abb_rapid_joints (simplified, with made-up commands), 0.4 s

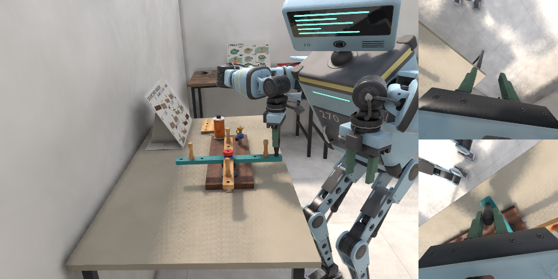R joints 128 24 -88 123 -82 91 -32, 372 -53 153, 0 1 -100, 76 65 0, 23. L joints 128 69 -78 122 102 -105 54, 414 332 211, 0 1 -100, 0 100 1, 48. Torso joints 345. Base. Camera 1037 789 617, -39 -84 -38, -89 45 -7
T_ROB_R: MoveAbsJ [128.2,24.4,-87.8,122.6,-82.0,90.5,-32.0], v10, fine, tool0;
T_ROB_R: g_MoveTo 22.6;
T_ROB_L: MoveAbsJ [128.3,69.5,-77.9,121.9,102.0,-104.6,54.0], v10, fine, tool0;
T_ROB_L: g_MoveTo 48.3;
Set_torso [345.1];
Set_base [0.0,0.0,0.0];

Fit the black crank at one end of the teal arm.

T_ROB_R: g_MoveTo 43.6;
Set_base [0.1,0.2,0.0];
